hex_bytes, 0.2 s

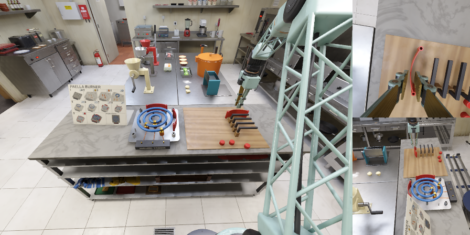R 475 597 817, -1 100 0, 4 0 -100, 20. Camera 726, 0 67 74, 100 0 0

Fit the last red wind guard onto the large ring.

8337FB8997F2804826E2E
